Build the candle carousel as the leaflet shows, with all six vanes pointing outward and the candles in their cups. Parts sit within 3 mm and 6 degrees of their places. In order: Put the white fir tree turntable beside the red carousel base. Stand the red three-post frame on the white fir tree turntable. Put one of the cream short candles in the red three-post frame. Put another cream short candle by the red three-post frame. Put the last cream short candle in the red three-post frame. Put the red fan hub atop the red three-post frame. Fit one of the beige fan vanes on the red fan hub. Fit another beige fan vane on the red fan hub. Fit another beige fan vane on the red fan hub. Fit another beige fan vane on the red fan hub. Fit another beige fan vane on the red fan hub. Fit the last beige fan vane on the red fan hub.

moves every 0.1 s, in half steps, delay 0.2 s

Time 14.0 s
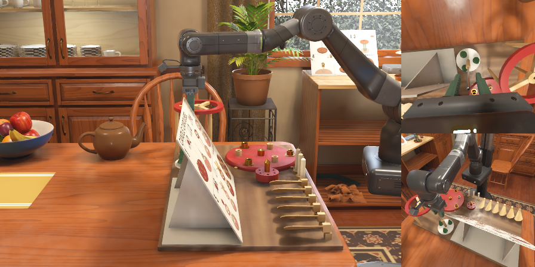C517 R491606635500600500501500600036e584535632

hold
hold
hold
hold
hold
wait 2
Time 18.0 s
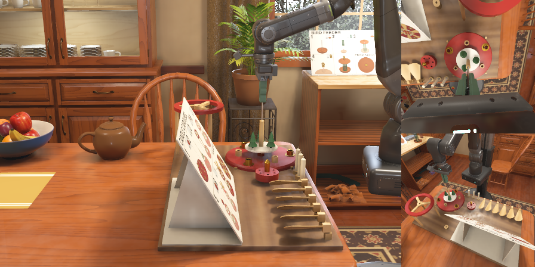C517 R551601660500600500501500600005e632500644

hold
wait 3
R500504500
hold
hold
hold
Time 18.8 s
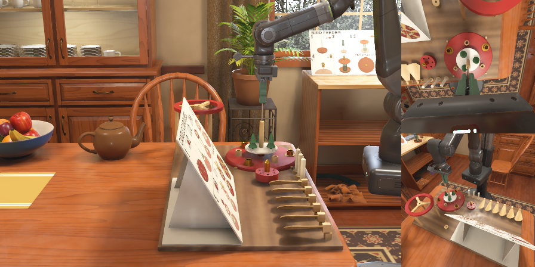C517 R551602660500600500501500600005e631500644

R500504500500500500515
hold
hold
R503504500
hold
hold
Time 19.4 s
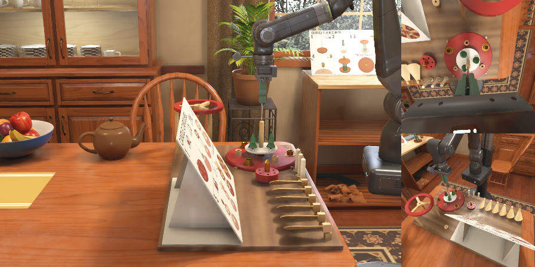C517 R551602660500600500501500600015e631501644

hold
hold
R487492501499500502512
R469486502
R447486508
R424488516
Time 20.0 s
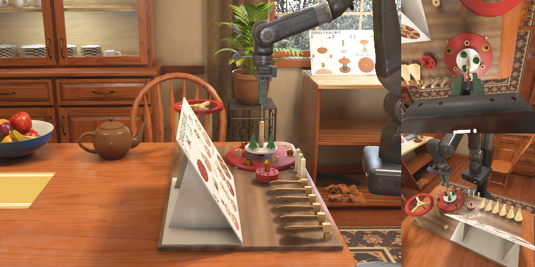C517 R549601660500600500501500600020e629501644

R409498525
R405506532
R402510535
R401510534
R401510534
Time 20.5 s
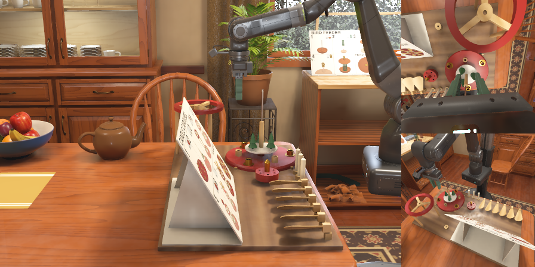C517 R528599666500600500501500600032e613509646

R404508533
R405512532
R411516526
R434518516
R459516505
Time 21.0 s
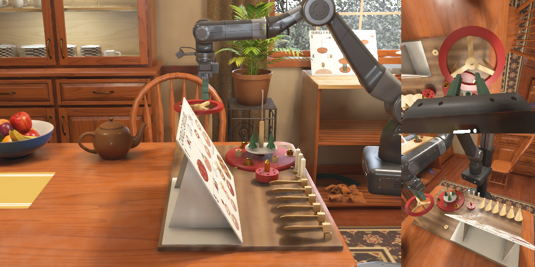C517 R501601675500600500501500600032e589528651

R483510500
hold
R503500500500498500500
hold
hold
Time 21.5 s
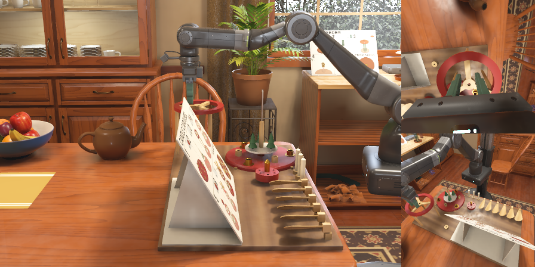C517 R490605677500600500501500600032e580539653

R502516501
R502530501502502501500
R503534500
R503530500
R503518500
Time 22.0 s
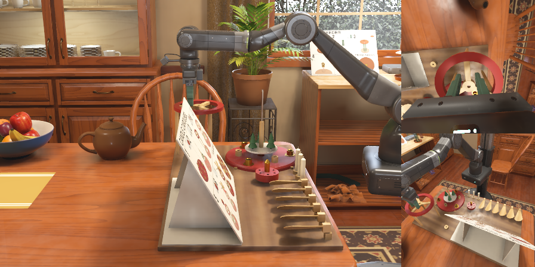C517 R490609677500600500501500600032e579540653

R503506500
hold
R503500500499500502468
hold
R502500501500500500500
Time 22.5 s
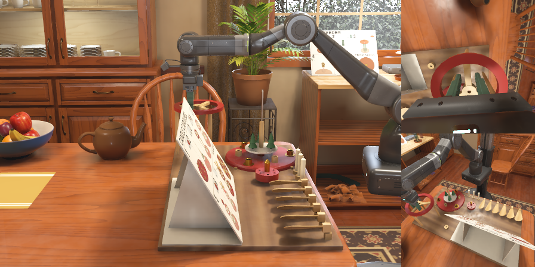C517 R490612677500600500501500600032e579540652

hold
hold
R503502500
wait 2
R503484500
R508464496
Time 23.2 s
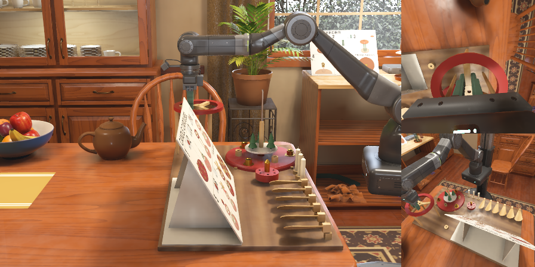C517 R490612677499600500501500600013e579540653

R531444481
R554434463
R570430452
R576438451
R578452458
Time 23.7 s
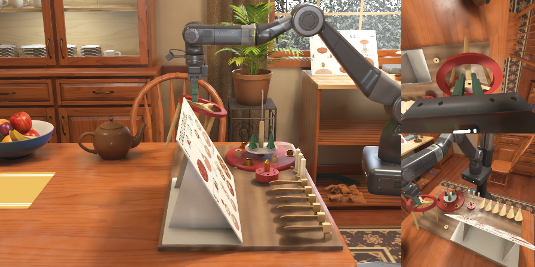C517 R496601673499600500501500600015e586531650

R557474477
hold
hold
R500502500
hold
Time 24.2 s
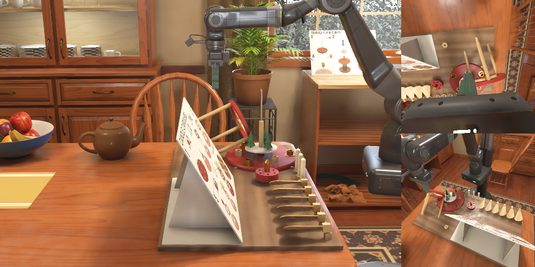C517 R511590664499600500501500600000e601517646

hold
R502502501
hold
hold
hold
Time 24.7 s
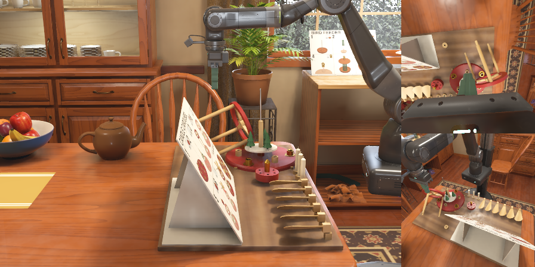C517 R511590664500600500501500600000e601517646

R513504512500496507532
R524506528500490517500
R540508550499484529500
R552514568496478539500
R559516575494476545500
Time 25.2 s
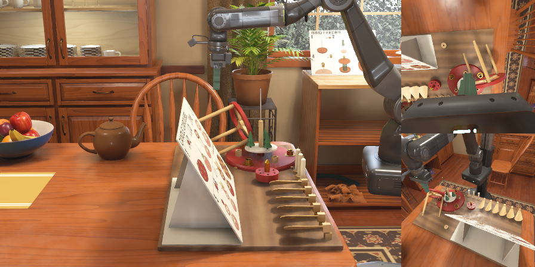C517 R513591667494600500497500600000e606514647

R560516574493476547500
R558522560490478550500
R553530546488482551500
R546538529488490551500
R539542514486494549500
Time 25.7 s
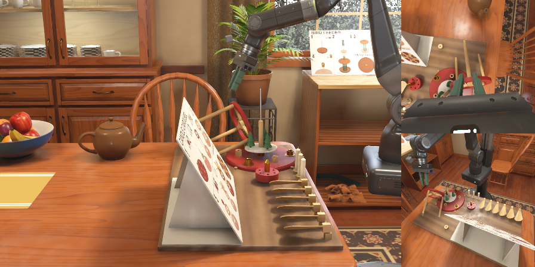C517 R528596685454588488475501597031e629502655

R535546503484496548500
R531548498484498548500
R524552495486500547500
R512558491487500545500
R497552490490500535500
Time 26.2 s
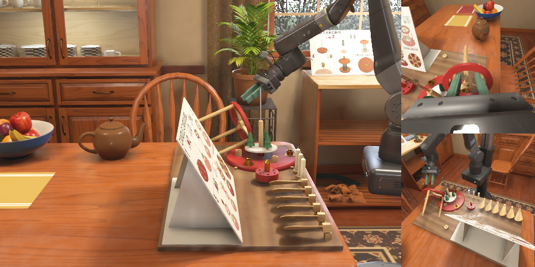C517 R539608690421556475470500595032e633503667

R484538491
R484522491498498506500
R493510492
hold
hold
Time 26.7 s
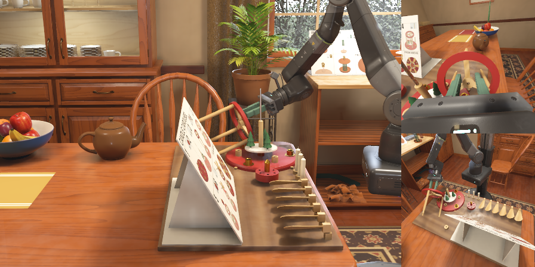C517 R538619688410533473471500596032e621513684

hold
hold
R500500497
hold
R502500497
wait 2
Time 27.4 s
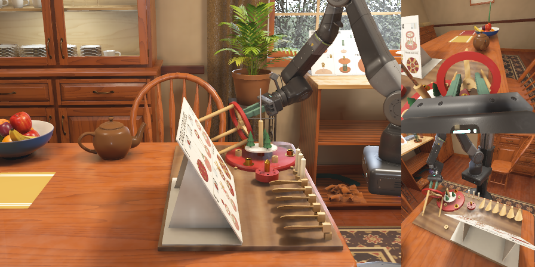C517 R538620688410533472471500596032e620513684

R498502499
R486506495
R473512490501500498500
R469514487
R472512487
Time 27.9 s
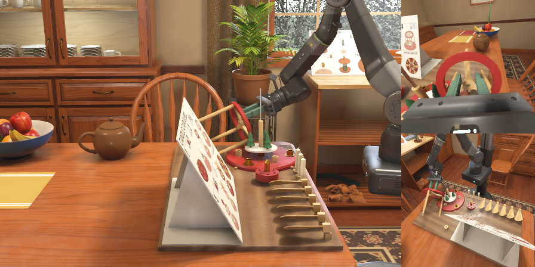C517 R535621687410533473471500596032e618514684

R485508494
hold
hold
R501500498500500500468
hold
hold
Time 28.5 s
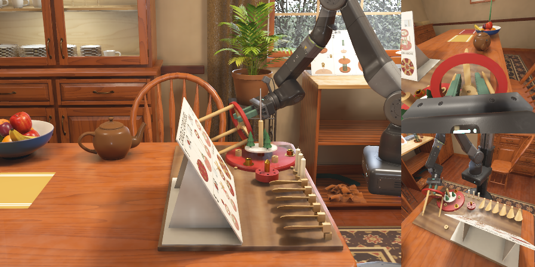C517 R531622686410534473471500596032e615516683

hold
hold
hold
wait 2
R500488500
R499474502
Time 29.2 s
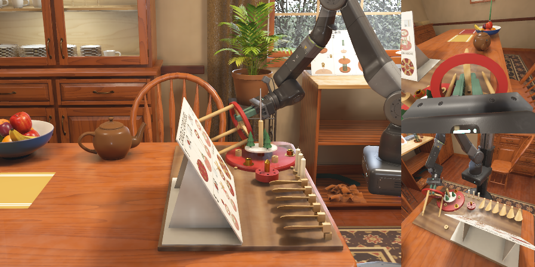C517 R531622686410534473471500596013e615516683

R497464500501500498500
R494458498502500494500
R486454495506502482500
R480454490510504470500
R477454488512506464500
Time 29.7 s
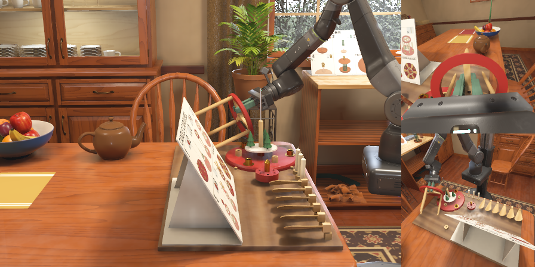C517 R529614686412538473471500596013e620511678

R475456489511506461500
R477458488511508461500
R478460486511508461500
R480464480510510460500
R481468476511510458500
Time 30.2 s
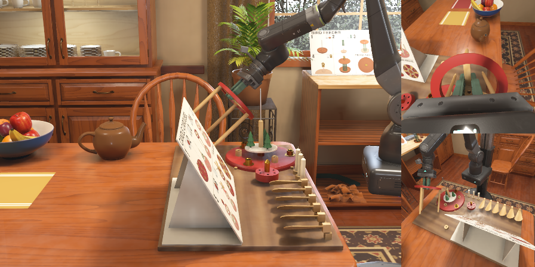C517 R523601683430569482476501597013e628503660

R483474473511512458500
R485478469508514459500
R489482465505514459500
R490482463505514459500
R494482461505514459500
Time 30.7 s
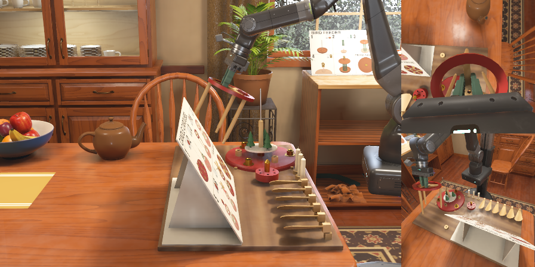C517 R517593676461592495487500599013e623504651

R502484460502512460500
R523488462500510466500
R546492467500508473500
R559496477499506484500
R561502488499502494500
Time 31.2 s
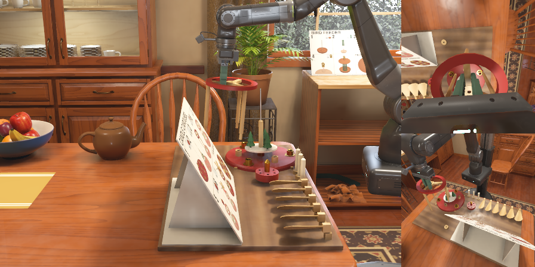C517 R521588664498600501499499600013e611510646

R552506496
R540504497
R524502498
hold
hold
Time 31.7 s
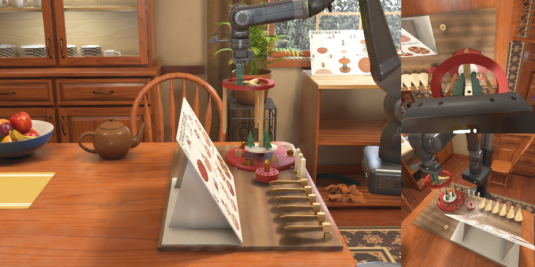C517 R533589662500600500500500600013e619506645

hold
R503500500
hold
R504500501
hold
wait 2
